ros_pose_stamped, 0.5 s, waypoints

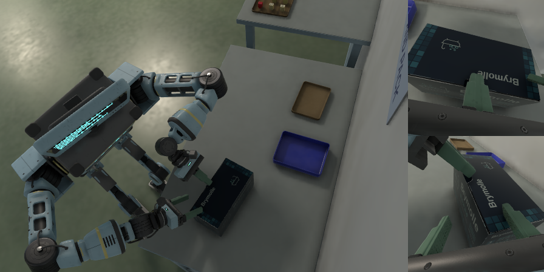R 557 40 926, 27 86 -42, 92 -10 39, 85. L 556 138 952, 77 9 -63, 12 -99 0, 0. Base. Camera 982 -113 2136, -41 28 -86, 75 65 -14
right_pose: {position: {x: 0.5575, y: 0.0402, z: 0.9263}, orientation: {x: -0.552, y: -0.637, z: -0.493, w: 0.215}}
right_gripper: {position: 0.0849}
left_pose: {position: {x: 0.5561, y: 0.1382, z: 0.9516}, orientation: {x: -0.902, y: -0.057, z: -0.428, w: 0.026}}
left_gripper: {position: 0.0000}
base: {forward: 0.0000, left: 0.0000, turn_left: 0.000}

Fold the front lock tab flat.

right_pose: {position: {x: 0.5574, y: 0.0402, z: 0.9273}, orientation: {x: -0.554, y: -0.637, z: -0.490, w: 0.216}}
right_gripper: {position: 0.0843}
left_pose: {position: {x: 0.5566, y: 0.1382, z: 0.9469}, orientation: {x: -0.902, y: -0.056, z: -0.428, w: 0.025}}
left_gripper: {position: 0.0001}
base: {forward: -0.0001, left: 0.0002, turn_left: 0.000}
